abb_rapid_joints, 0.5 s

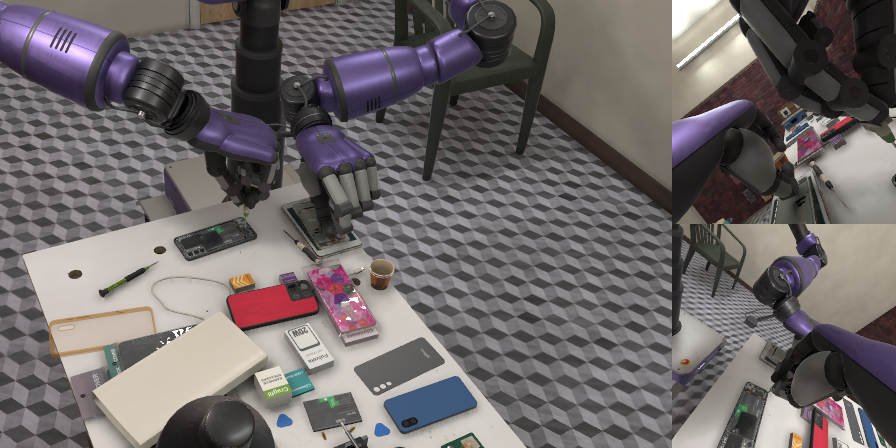R joints 103 65 -108 112 123 -49 -57, 624 -315 114, 3 8 -100, 5 100 8, 0, tips 28 71 217, 42 92 220, 10 89 219, -18 75 98, -39 73 89. L joints 78 1 -106 99 -4 -94 104, 764 -168 58, 62 -6 -79, -78 8 -62, 12, tips 29 -54 196, 30 -110 198, 11 -76 130, -17 -70 116, -37 -69 104. Torso joints 397. Camera 1810 -852 1126, -65 42 -64, 48 87 8
T_ROB_R: MoveAbsJ [102.7,65.1,-108.2,111.9,122.7,-49.0,-56.9], vmax, fine, tool0;
T_ROB_R: g_MoveTo 0.0;
T_ROB_R: Set_thumb [27.9,71.4,216.8];
T_ROB_R: Set_index [42.0,92.2,219.8];
T_ROB_R: Set_middle [10.2,89.2,218.6];
T_ROB_R: Set_ring [-17.5,75.4,97.6];
T_ROB_R: Set_little [-38.7,72.9,89.2];
T_ROB_L: MoveAbsJ [78.1,1.1,-106.4,99.2,-3.8,-93.9,104.4], vmax, fine, tool0;
T_ROB_L: g_MoveTo 12.3;
T_ROB_L: Set_thumb [29.1,-54.4,195.8];
T_ROB_L: Set_index [30.2,-109.6,197.9];
T_ROB_L: Set_middle [11.0,-76.1,130.0];
T_ROB_L: Set_ring [-17.2,-70.5,115.6];
T_ROB_L: Set_little [-37.1,-68.5,104.0];
Set_torso [396.6];

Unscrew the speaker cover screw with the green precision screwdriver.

T_ROB_R: MoveAbsJ [108.3,70.8,-115.1,123.4,97.8,-34.6,-18.6], vmax, fine, tool0;
T_ROB_R: Set_thumb [27.6,79.6,214.2];
T_ROB_R: Set_index [40.0,85.6,217.4];
T_ROB_R: Set_middle [10.2,86.0,217.1];
T_ROB_R: Set_ring [-18.2,75.3,97.5];
T_ROB_R: Set_little [-37.8,72.8,89.4];
T_ROB_L: MoveAbsJ [78.1,1.1,-106.6,99.3,-4.0,-93.8,104.6], vmax, fine, tool0;
T_ROB_L: g_MoveTo 12.1;
T_ROB_L: Set_thumb [29.3,-54.0,195.8];
T_ROB_L: Set_index [30.1,-109.2,197.8];
T_ROB_L: Set_middle [11.0,-76.3,130.3];
T_ROB_L: Set_ring [-17.3,-70.6,115.8];
T_ROB_L: Set_little [-37.3,-68.3,103.2];
Set_torso [397.6];
